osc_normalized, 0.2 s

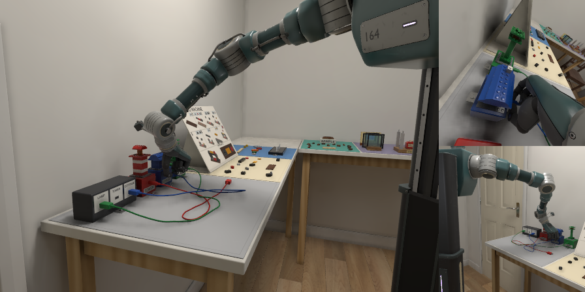R 430 -514 26, 12 -13 -98, -73 -69 1, 0, tips 13 37 105, 19 56 108, 7 45 63, -10 43 56, -22 42 51. Base. Camera 524 429 281, -27 -95 -15, -96 27 1

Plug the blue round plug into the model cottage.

[0.000, 0.000, 0.000, 0.003, -0.001, 0.000, 1.00, 0.000, 0.000, 0.000, 0.000, 0.000, 0.000, 0.000, 0.000, 0.000, 0.000, 0.000, 0.000, 0.000, 0.000, 0.000, 0.000, 0.000, 0.000]
